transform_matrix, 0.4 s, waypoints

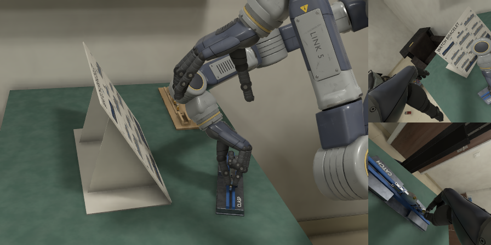R 401 143 55, -3 37 -93, -100 -8 0, 0, tips 15 39 125, 16 55 126, 7 44 67, -10 41 59, -22 41 54. L 437 322 341, 0 0 -100, -100 0 0, 96, tips 15 12 123, 21 -106 124, 4 -106 125, -13 -107 122, -28 -104 102. Base. Camera 370 1132 676, 13 -89 -44, -99 -16 3
right matrix: 0.072 -0.997 -0.028 0.401 -0.926 -0.077 0.369 0.143 -0.370 0.000 -0.929 0.055; gripper: 0.000; thumb: 0.015 0.039 0.125; index: 0.016 0.055 0.126; middle: 0.007 0.044 0.067; ring: -0.010 0.041 0.059; little: -0.022 0.041 0.054
left matrix: -0.001 -1.000 0.002 0.437 -1.000 0.001 -0.002 0.322 0.002 -0.002 -1.000 0.341; gripper: 0.096; thumb: 0.015 0.012 0.123; index: 0.021 -0.106 0.124; middle: 0.004 -0.106 0.125; ring: -0.013 -0.107 0.122; little: -0.028 -0.104 0.102
base: 0.000 0.000 0.000

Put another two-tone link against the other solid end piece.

right matrix: 0.071 -0.997 -0.027 0.401 -0.926 -0.076 0.369 0.141 -0.370 -0.001 -0.929 0.055; thumb: 0.016 0.047 0.123; index: 0.017 0.048 0.124; ring: -0.010 0.041 0.060; little: -0.021 0.041 0.054
left matrix: -0.001 -1.000 0.002 0.437 -1.000 0.001 -0.001 0.322 0.001 -0.002 -1.000 0.341
